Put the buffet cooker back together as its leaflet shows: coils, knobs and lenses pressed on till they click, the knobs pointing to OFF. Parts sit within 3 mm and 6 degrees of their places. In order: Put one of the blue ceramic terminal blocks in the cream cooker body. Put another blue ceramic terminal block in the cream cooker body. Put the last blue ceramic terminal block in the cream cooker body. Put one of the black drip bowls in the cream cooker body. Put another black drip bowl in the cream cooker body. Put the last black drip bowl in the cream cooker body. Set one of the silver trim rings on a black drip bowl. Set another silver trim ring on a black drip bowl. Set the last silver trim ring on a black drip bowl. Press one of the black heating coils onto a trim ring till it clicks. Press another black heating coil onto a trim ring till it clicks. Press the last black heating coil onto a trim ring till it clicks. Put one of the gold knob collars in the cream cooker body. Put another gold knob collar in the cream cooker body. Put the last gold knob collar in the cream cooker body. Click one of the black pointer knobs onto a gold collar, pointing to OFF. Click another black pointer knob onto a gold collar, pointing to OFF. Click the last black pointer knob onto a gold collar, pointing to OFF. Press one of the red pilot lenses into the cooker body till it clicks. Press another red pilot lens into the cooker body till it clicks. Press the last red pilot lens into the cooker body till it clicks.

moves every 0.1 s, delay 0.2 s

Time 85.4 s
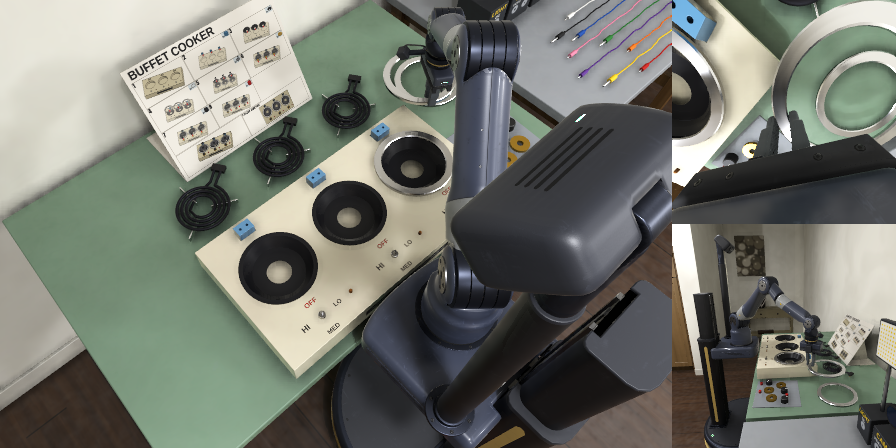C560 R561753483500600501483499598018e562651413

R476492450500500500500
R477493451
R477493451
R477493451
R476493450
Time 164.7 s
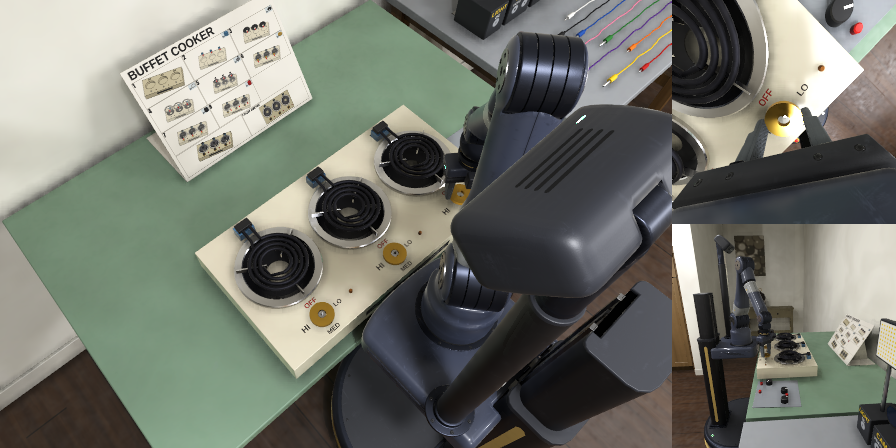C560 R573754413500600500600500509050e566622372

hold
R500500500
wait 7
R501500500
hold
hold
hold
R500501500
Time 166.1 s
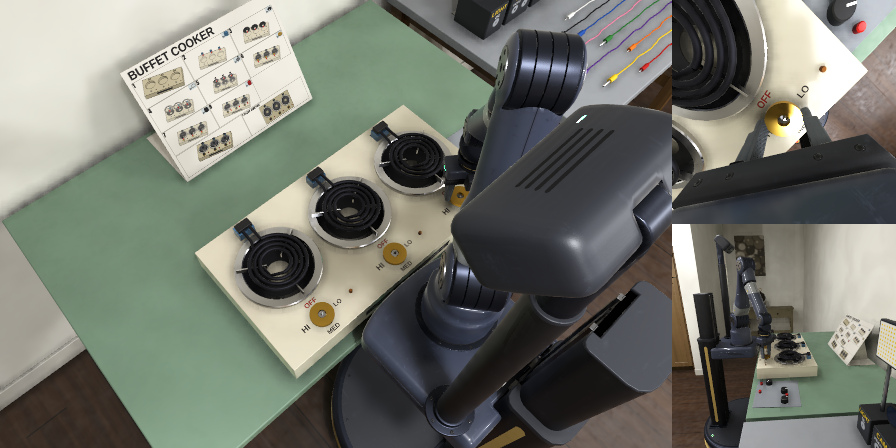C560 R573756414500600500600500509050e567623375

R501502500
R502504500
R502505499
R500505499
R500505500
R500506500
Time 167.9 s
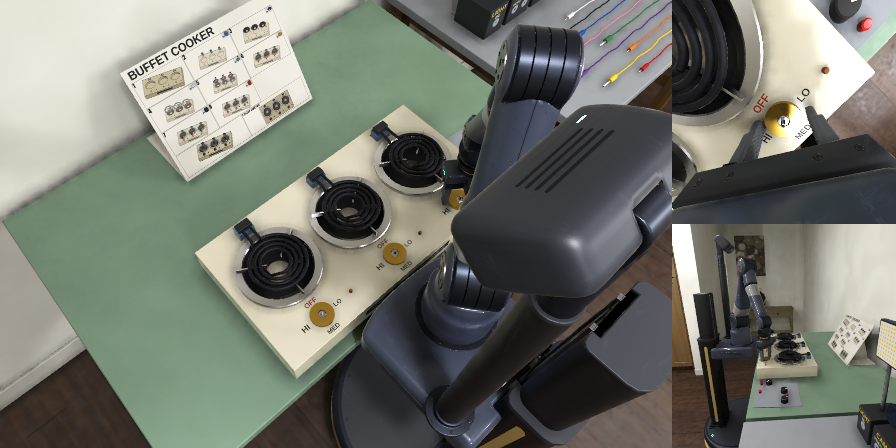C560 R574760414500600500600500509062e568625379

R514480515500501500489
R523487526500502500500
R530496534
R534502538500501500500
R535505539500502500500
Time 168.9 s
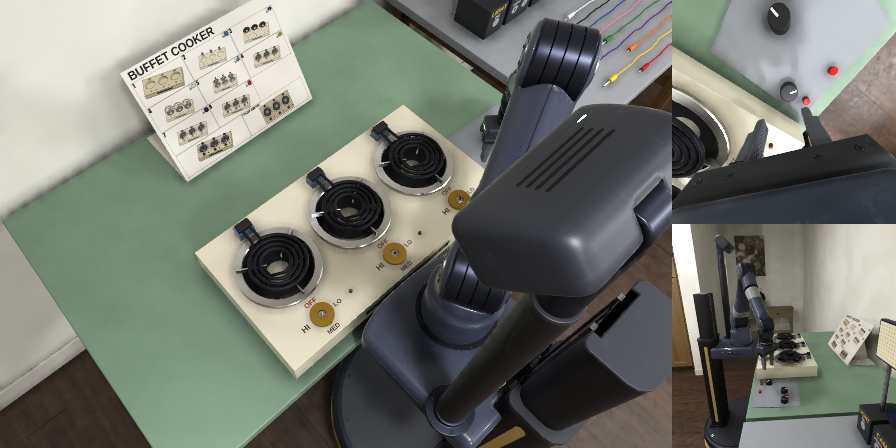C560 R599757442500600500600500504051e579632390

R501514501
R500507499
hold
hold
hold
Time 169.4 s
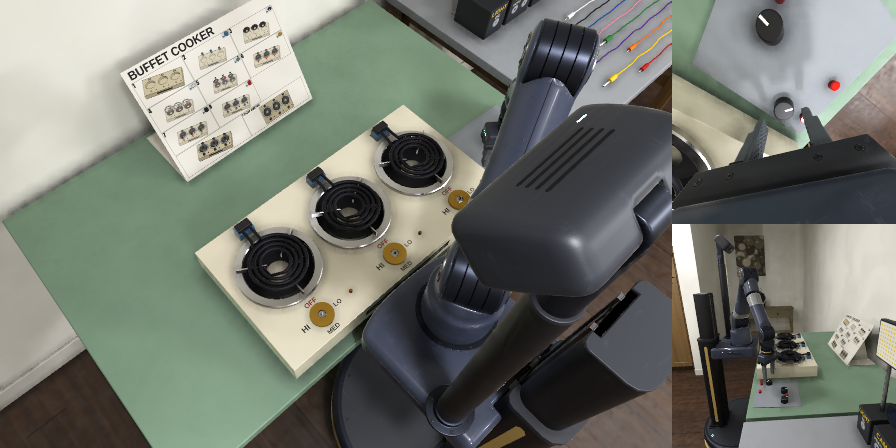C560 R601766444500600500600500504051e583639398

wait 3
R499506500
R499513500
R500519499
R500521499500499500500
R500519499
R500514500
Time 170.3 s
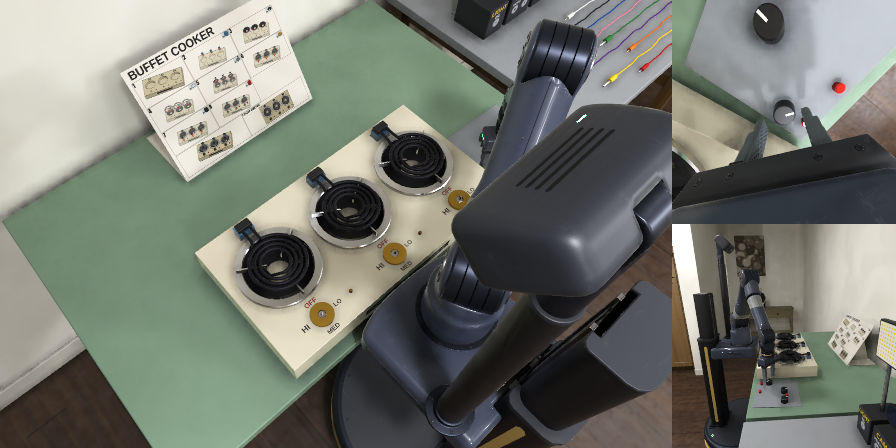C560 R601770444500600500600500504051e584642401

R500506500
hold
hold
R499500499500500500475
hold
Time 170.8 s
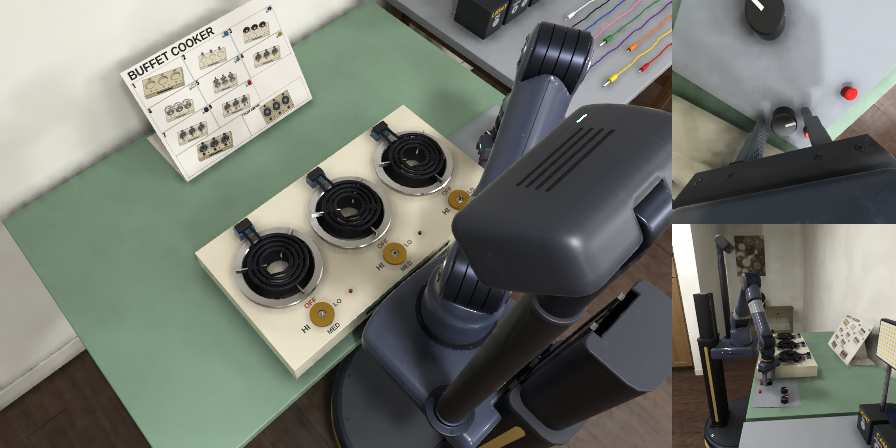C560 R601777444500600500600500505051e586646404

hold
hold
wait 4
R500492500
R500483500
R499469499500497500500
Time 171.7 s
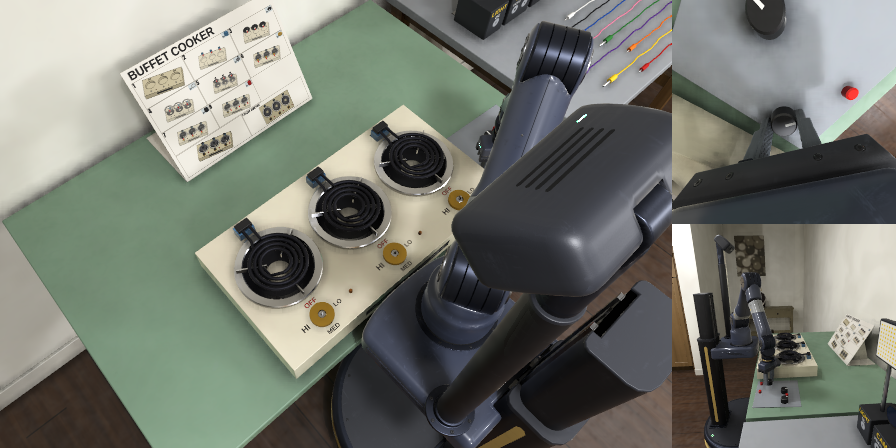C560 R601777444500600500600500505035e585645404

R497456497500492500500
R491448493500485500500
R484449489499479501500
R477461484499479501500
R469477479500480500500
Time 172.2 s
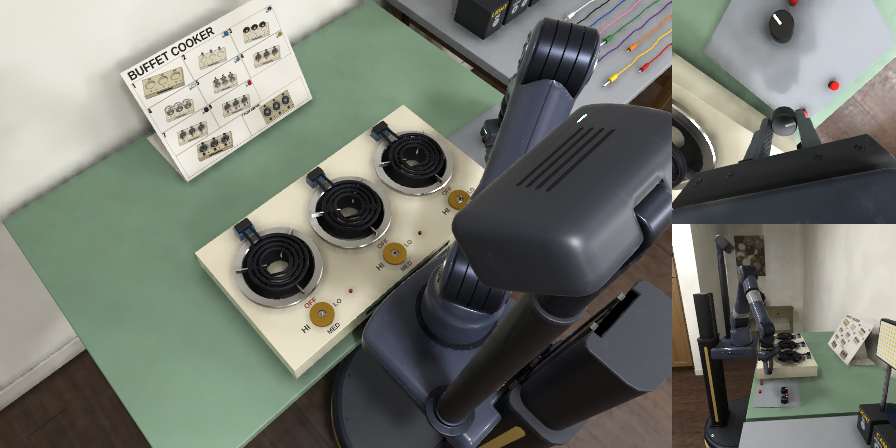C560 R599758443500600501599500517035e580634393

R459490472500478500500
R451497466500476500500
R447499464500474501500
R445499462499473501500
R446499462499473501500
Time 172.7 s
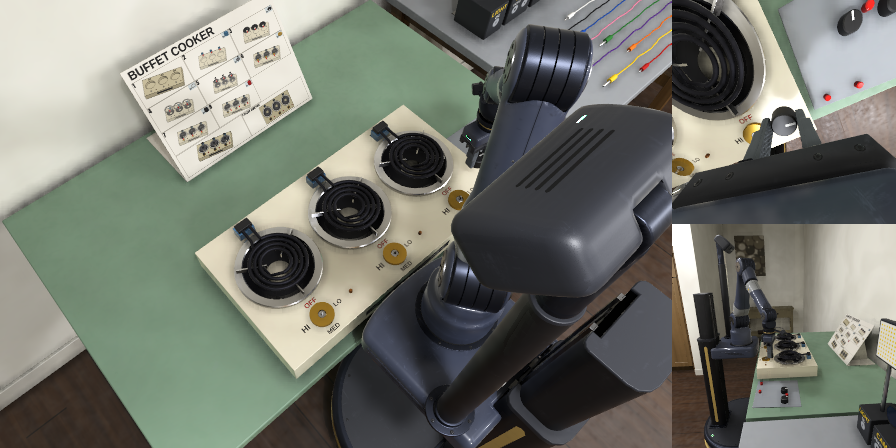C560 R581747430501600500583499555035e569624377

R446499462500473501500
R445499462500473501500
R445500462500473501500
R447500461499473501500
R449499460499473501500
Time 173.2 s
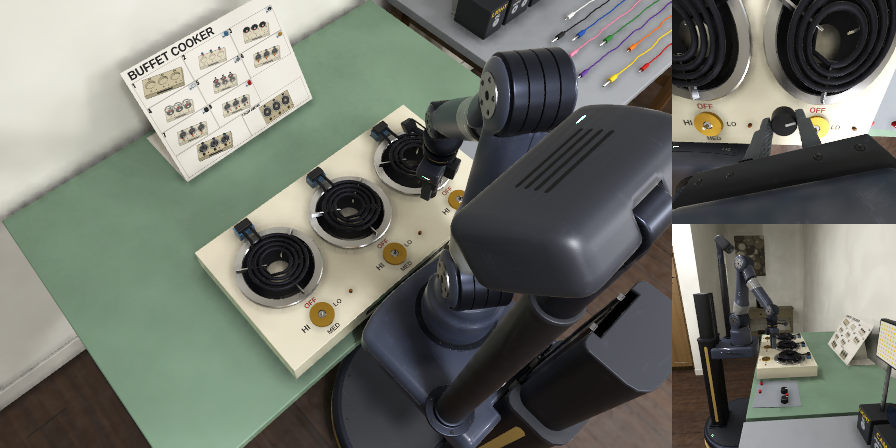C560 R551746410501600500545499589035e559619361

R450499457499473501500
R450500454499472501500
R453500452499472501500
R457499451499473501500
R460499448499473501500
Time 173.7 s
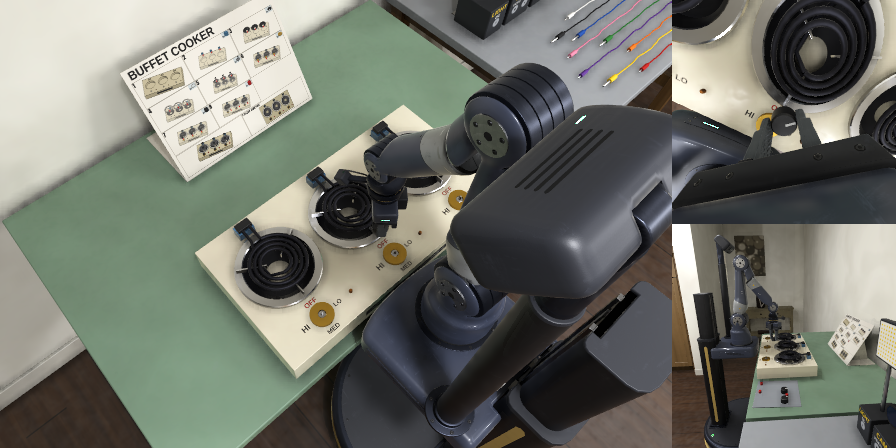C560 R520746384501600501490500599035e553618350

R463500446499474501500
R466500446499475501500
R470501449498477501500
R475507458498484501500
R482512470499492500500
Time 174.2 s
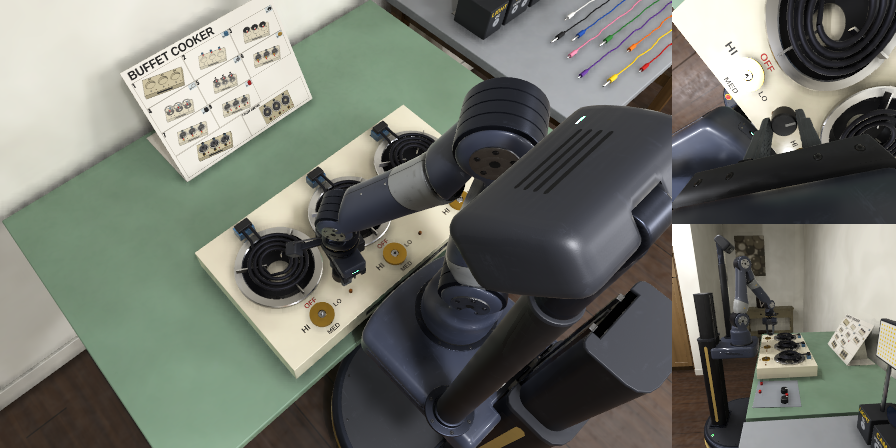C560 R502746358501600501448499585035e548618346

R490513483499497500500
R496511494
R499507500
R500504501500500501500
hold
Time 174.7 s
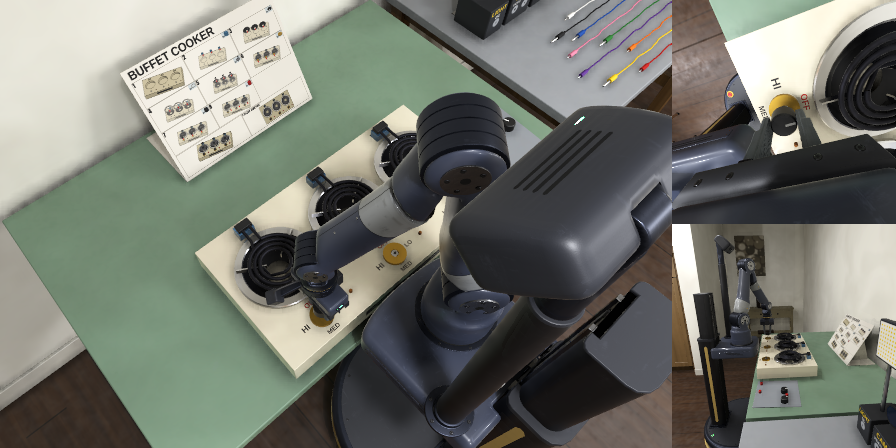C560 R494751344501600500434501575035e537620343

hold
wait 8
R501499501
hold
hold
hold
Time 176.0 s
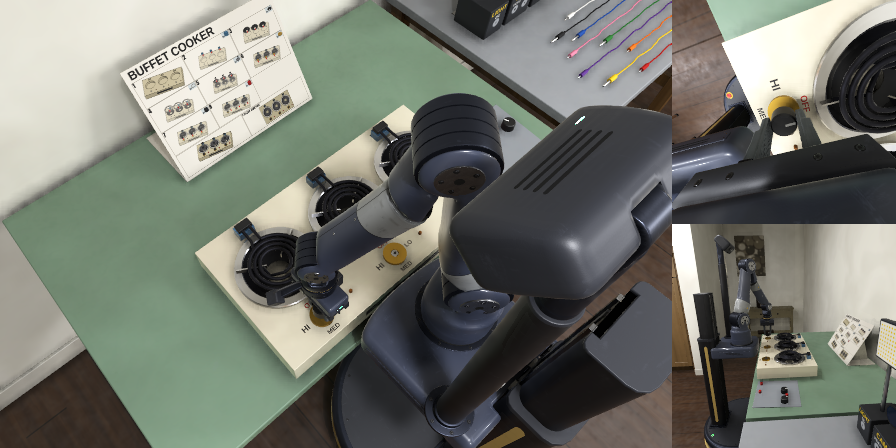C560 R494752344500600500434500575035e536621343

R501501500
R501502500500499500500
R501504500500499501500
R500505500
R501505500
R501505501
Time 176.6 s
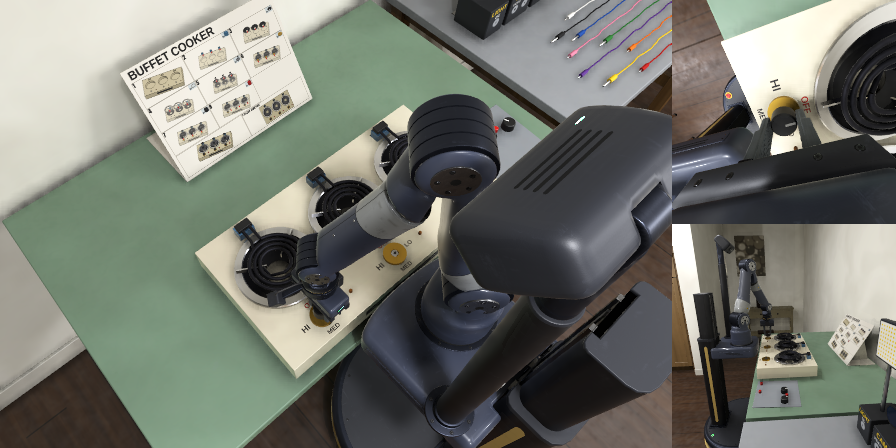C560 R494754344499600500434499575035e535621343

R501505501
R501505500
R501505500
R500505501
R500505501
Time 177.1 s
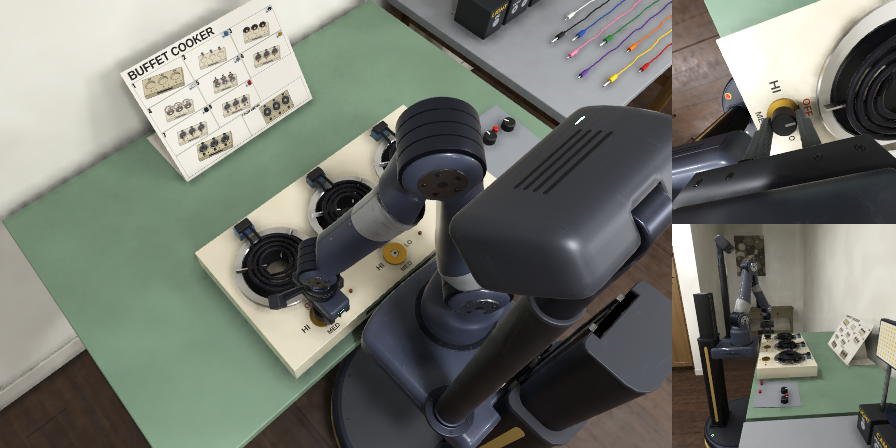C560 R494757344499600500434499575035e532622343

hold
hold
R501502501500500500514
R501500501500500500511
hold
hold
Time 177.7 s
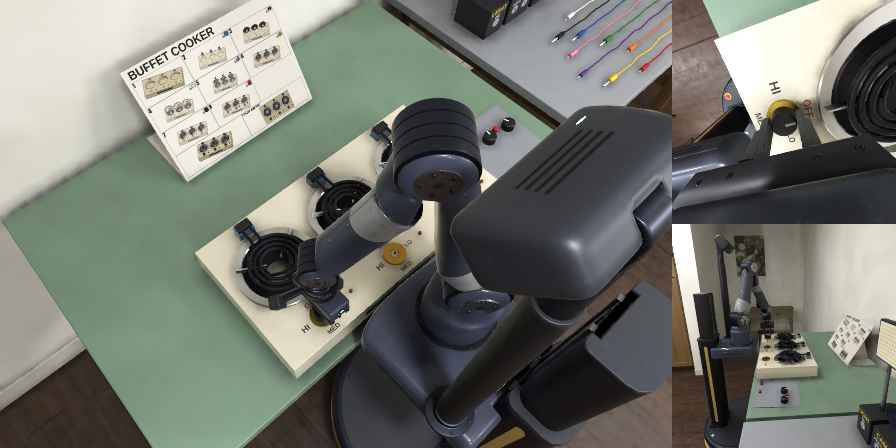C560 R494757344499600500434500575040e530623343

hold
hold
R500499500
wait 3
R501495501
R502490501
R503485505
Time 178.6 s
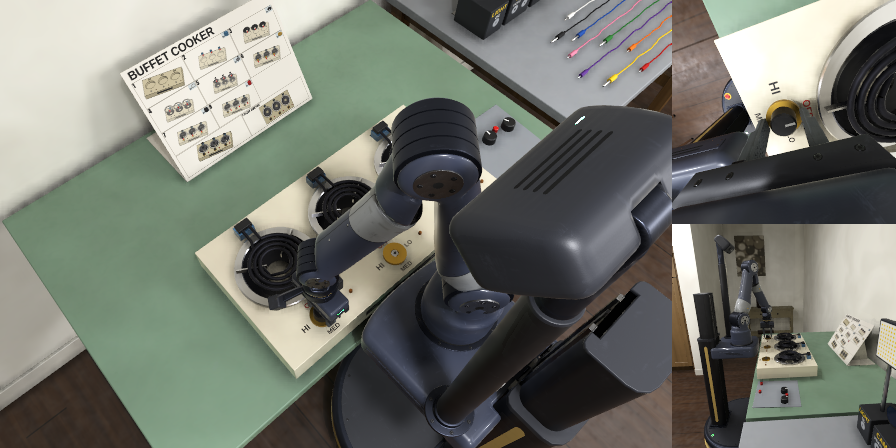C560 R494757344499600500434500575046e531622343

R506482512
R514485527500501500500
R522490541500503500505
R528494551500504500500
R531498555500505500500
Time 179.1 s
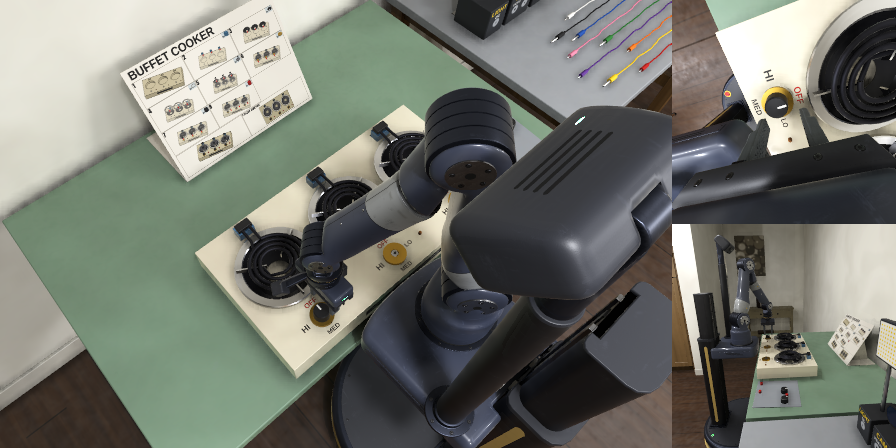C560 R497750350499600500434500575046e541619345

R534500557500505499500
R536500555501505499500
R540500554501506500500
R542500551501506500500
R544501551501505499500
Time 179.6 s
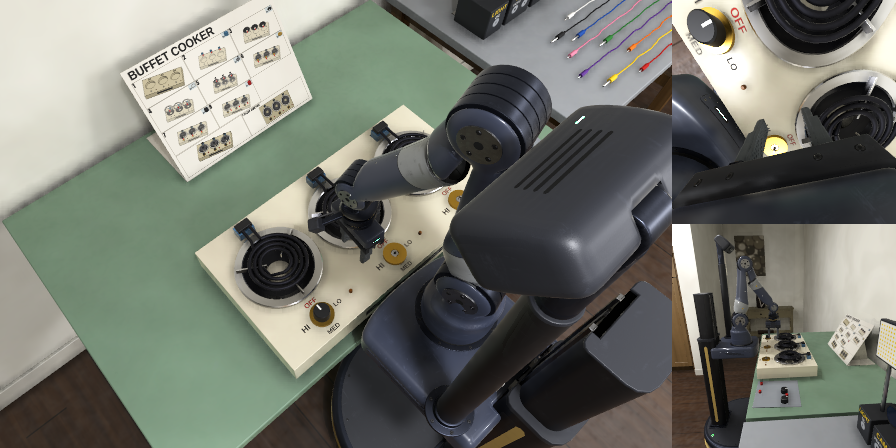C560 R514748379499600499441500581051e549618352

R545501549501505499500
R545501548501505499500
R546500548501505499500
R547500548501505499500
R548501547501506499500
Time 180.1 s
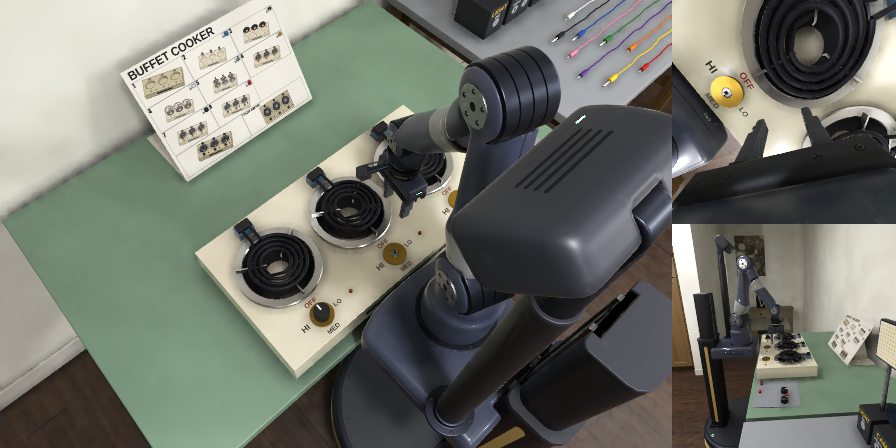C560 R540749409498600499450500587051e555620366

R548501547501506499500
R547501547500505499500
R546501547500505498500
R547501548501505498500
R547501547501505499500
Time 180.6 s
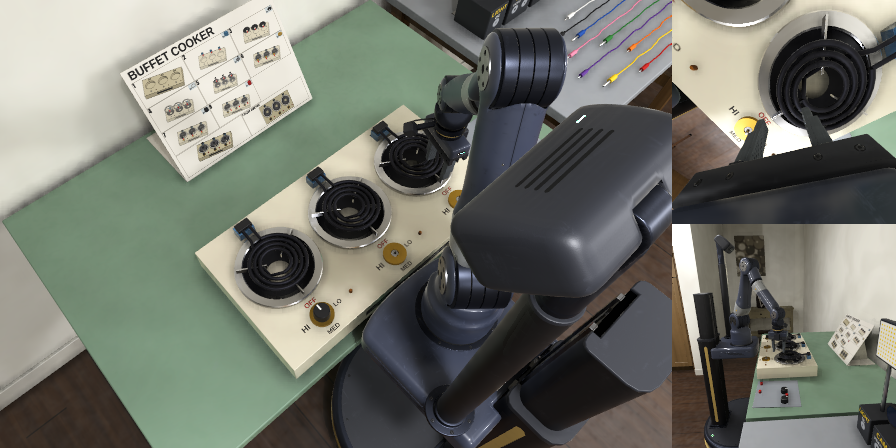C560 R563749431499600499459500591051e562625379

R548502547500506500500
R547505547500506499500
R546510546501505499500
R540519541501505499500
R535529535501505499500
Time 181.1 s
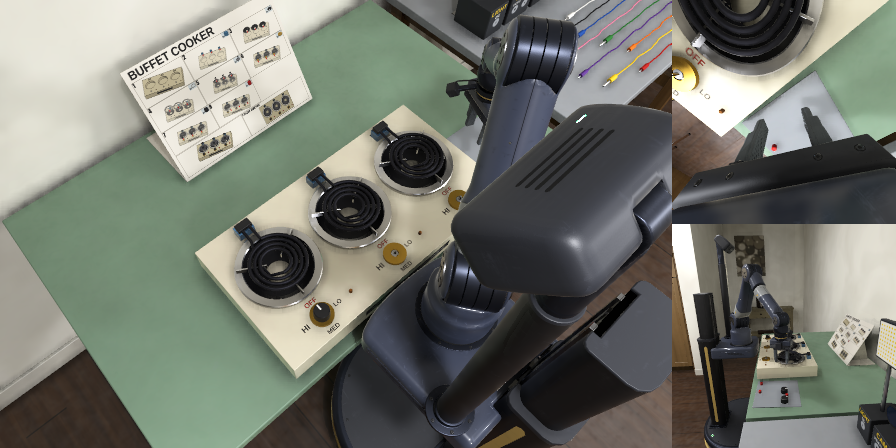C560 R588749457500600499468501595051e574635396

R523535523
R511535511500501500500
R504527504
R501517501
R499507500
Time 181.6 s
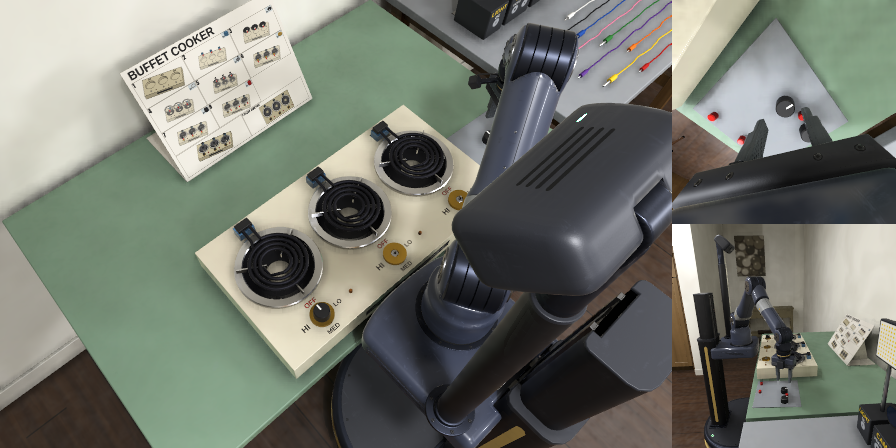C560 R604764472500600499474501597051e584652411

R499502499
hold
hold
hold
hold
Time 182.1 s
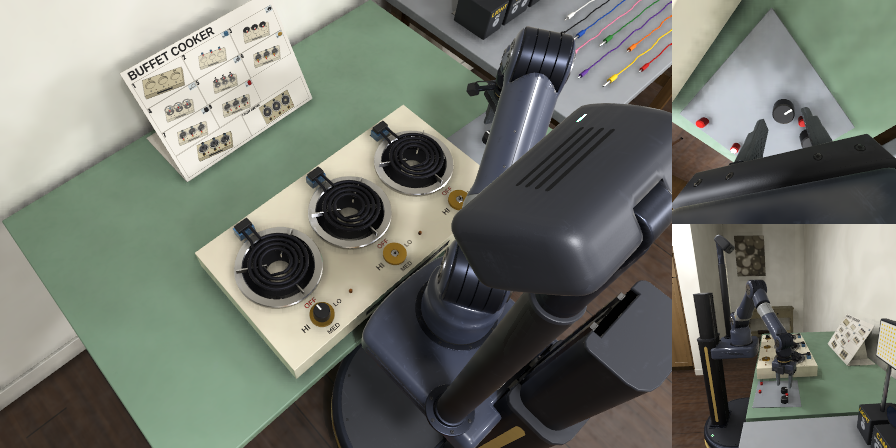C560 R604769473500600499474501597051e585655413

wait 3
R499499499
hold
R499499499
hold
hold
R500503499501501500500
R500508498501502500500
R499513498500502500500
R499516499
R500513500
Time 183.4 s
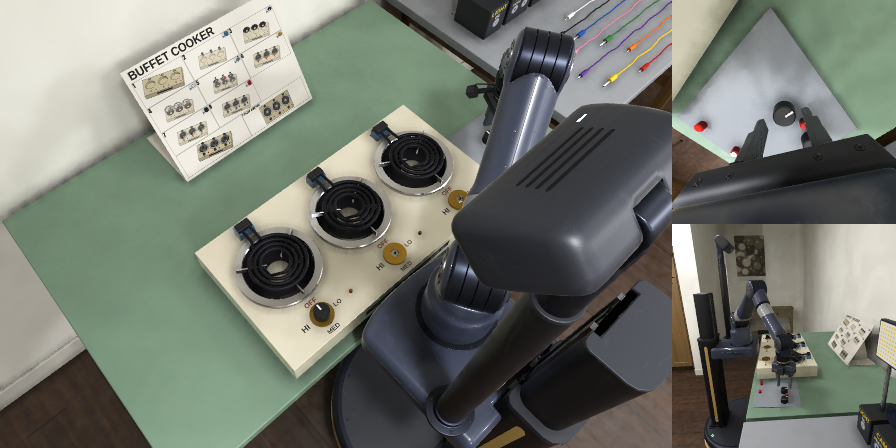C560 R604771472500600500476500597051e585655413

R500508499
R500503499
hold
hold
R500500500500501500475
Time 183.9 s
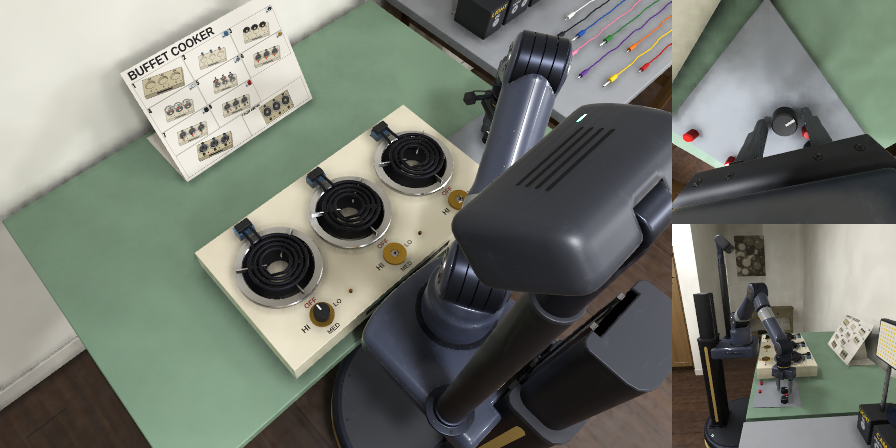C560 R604777472500600500477500597051e585659415

hold
hold
hold
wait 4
R499492499
R499483498
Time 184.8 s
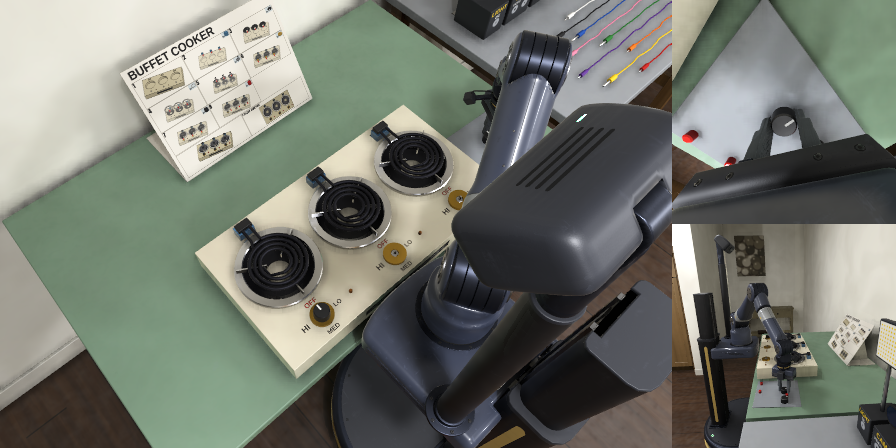C560 R604777473500600500478500597034e585659416

R496471494
R491462487500499500500
R481459474500498500500
R471462462500498500500
R465471454500498500500
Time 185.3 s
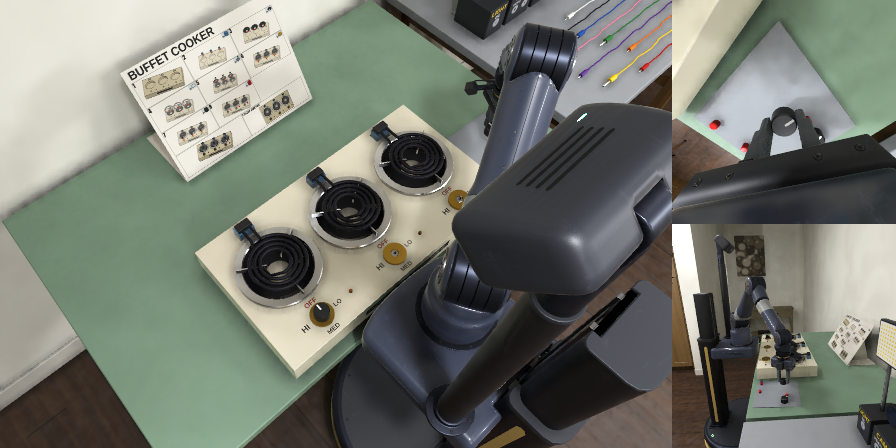C560 R601763469500600500477500597034e583651410

R463480450499498500500
R462485448499498500500
R461488448499497500500
R461490448
R461490448500498501500
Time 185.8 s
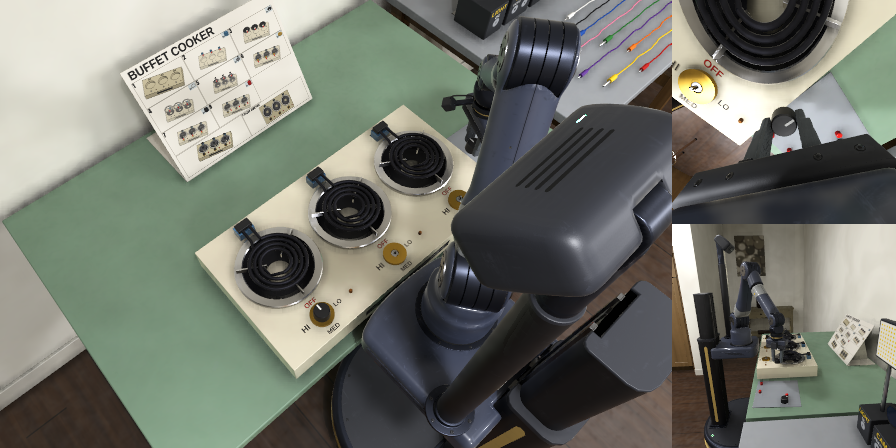C560 R582751443501600501473500596034e572631390

R461490447500498501500
R462490448499498500500
R461490448499497500500
R461490448
R461491448499498501500
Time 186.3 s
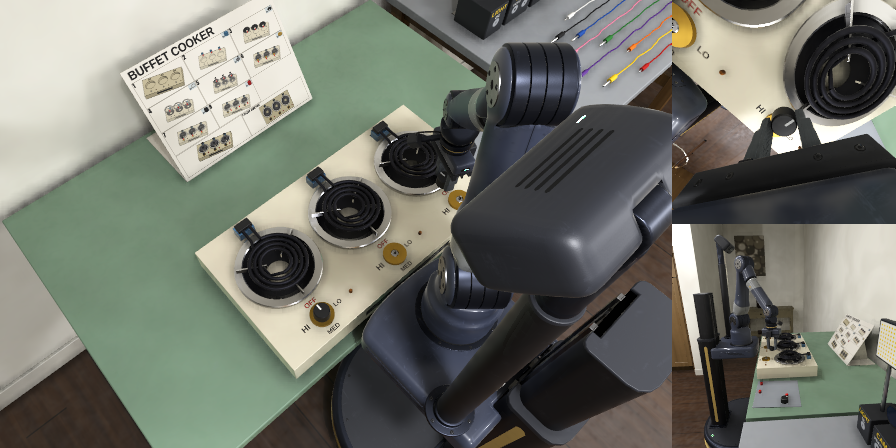C560 R560745415501600501469500595034e562620366

R461493449499498501500
R463499451499498501500
R466506454499498501500
R475516466499498501500
R484522479
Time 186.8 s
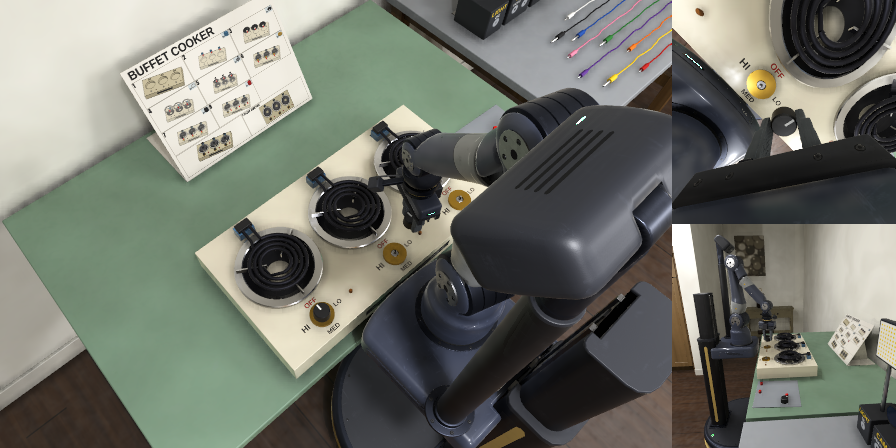C560 R540743387501600501465500594034e562617342

R491520491
R497514497
R500507500
R500503500
hold
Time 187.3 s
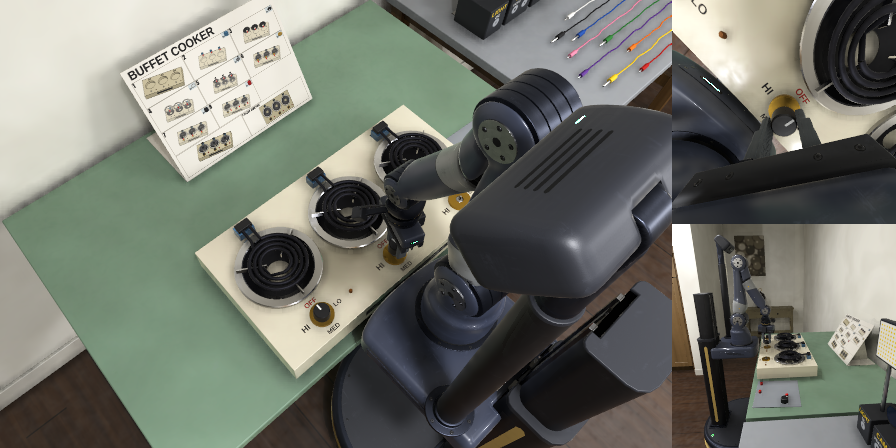C560 R534752379500600500464500593034e556617349

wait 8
R501500501
hold
hold
hold
R500501501
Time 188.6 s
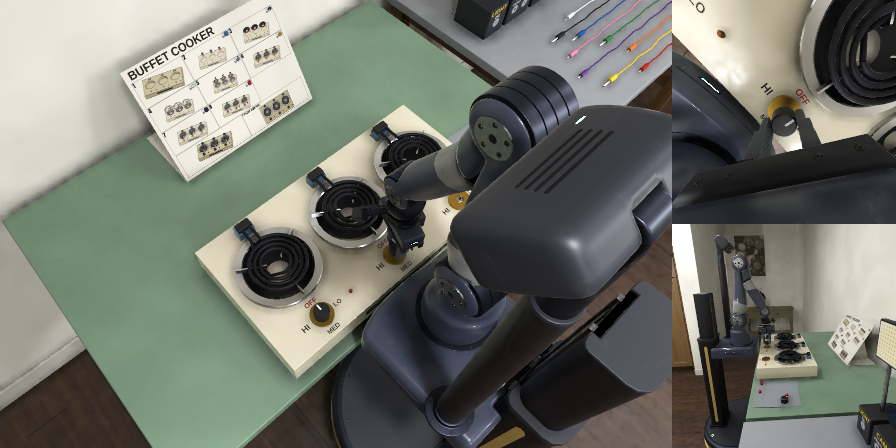C560 R534752379500600500464500593034e556618351

R500503501500499501500
R500505500
R501506500
R501505500
R501505500
R501507500
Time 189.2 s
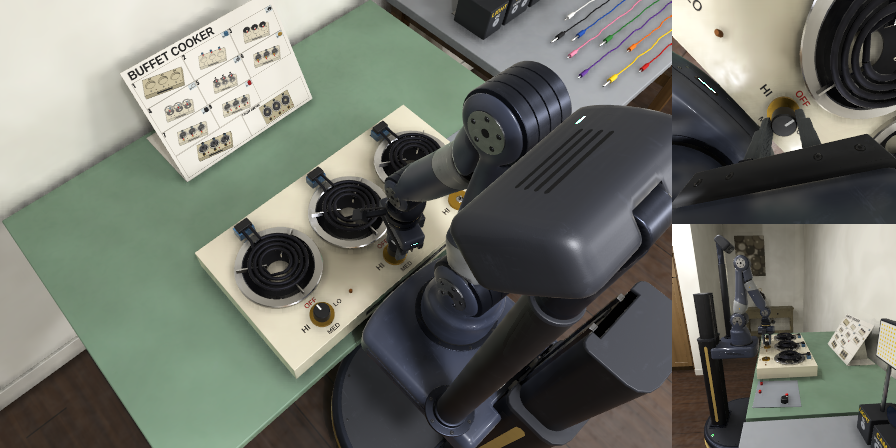C560 R534754379499600500463500593034e554618353

R501509500
R501507501
R501505501
R501505501
hold
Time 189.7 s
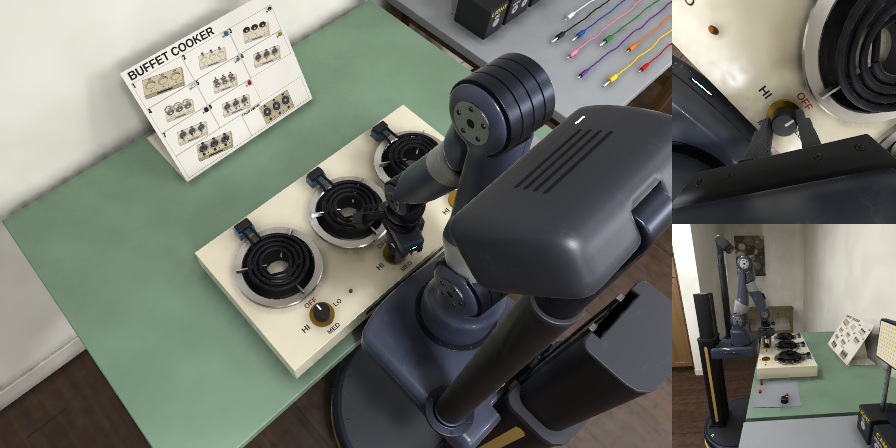C560 R534757379499600500463500593034e551619357

hold
R501502501500500500514
R501500501500500500511
hold
hold
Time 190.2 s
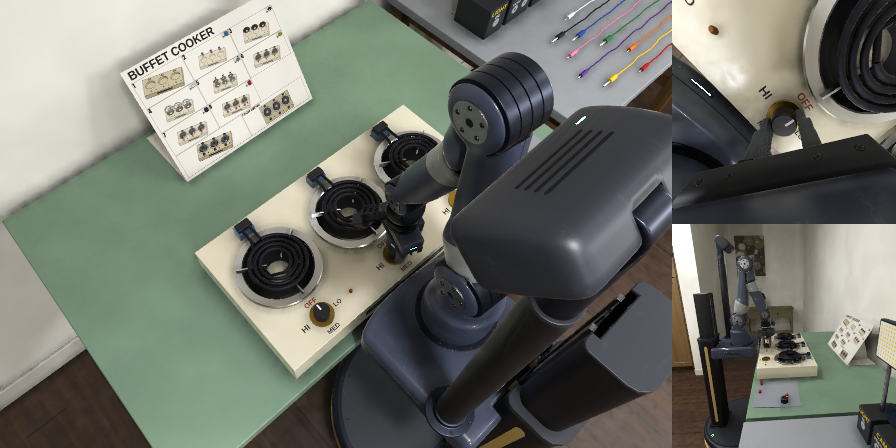C560 R534758379499600500463500593039e550619358

hold
R500495501
R501489501
R504481505
R510477512
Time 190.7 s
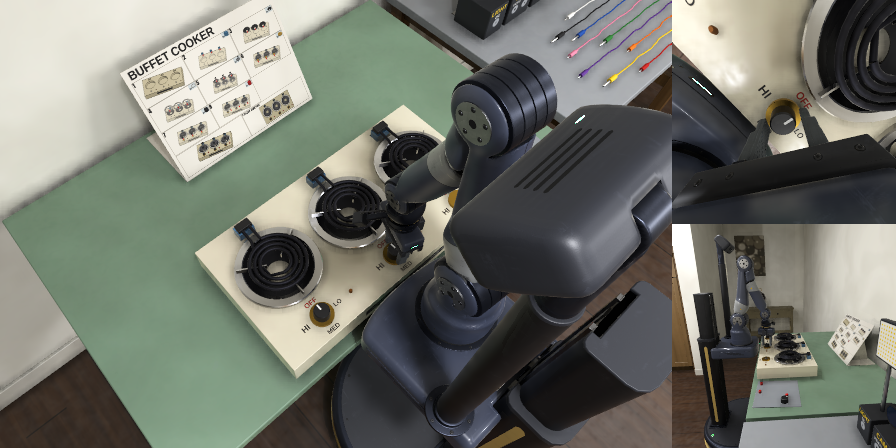C560 R534756379499600500463500593045e551619357

R521481526499502500500
R531487540499504500505
R537495547500505499500
R541500551501506499500
R543503553501506499500
